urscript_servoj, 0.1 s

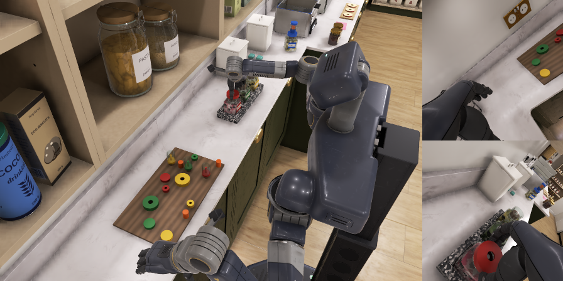R joints 61 89 -87 82 52 -96 95, 523 -463 131, 0 1 -100, 23 -97 -1, 53, tips 15 12 125, 23 81 125, 6 80 125, -11 43 56, -22 41 51. L joints 103 73 -38 110 89 -107 -2, 299 457 259, 0 0 -100, -100 0 0, 96, tips 15 12 123, 21 -106 124, 4 -106 125, -13 -107 122, -28 -104 102. Torso joints 620. Base. Camera 37 760 1047, 32 -66 -68, -90 -44 0
servoj([1.0681, 1.5608, -1.5247, 1.4340, 0.9154, -1.6817, 1.6518]) # right
rq_move(113) # right
set_thumb([0.015, 0.012, 0.125]) # right
set_index([0.023, 0.081, 0.125]) # right
set_middle([0.006, 0.080, 0.125]) # right
set_ring([-0.011, 0.043, 0.056]) # right
set_little([-0.022, 0.041, 0.051]) # right
servoj([1.7945, 1.2654, -0.6712, 1.9136, 1.5517, -1.8617, -0.0354]) # left
rq_move(0) # left
set_thumb([0.015, 0.012, 0.123]) # left
set_index([0.021, -0.106, 0.124]) # left
set_middle([0.004, -0.106, 0.125]) # left
set_ring([-0.013, -0.107, 0.122]) # left
set_little([-0.028, -0.104, 0.102]) # left
set_torso([0.620])
set_base([0.000, 0.000, 0.0000])

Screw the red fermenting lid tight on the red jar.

servoj([1.0647, 1.5610, -1.5239, 1.4358, 0.9155, -1.6857, 1.6558]) # right
rq_move(153) # right
set_thumb([0.016, 0.019, 0.124]) # right
set_index([0.023, 0.077, 0.125]) # right
set_middle([0.006, 0.077, 0.125]) # right
set_little([-0.021, 0.040, 0.052]) # right
servoj([1.7947, 1.2645, -0.6715, 1.9130, 1.5514, -1.8615, -0.0364]) # left
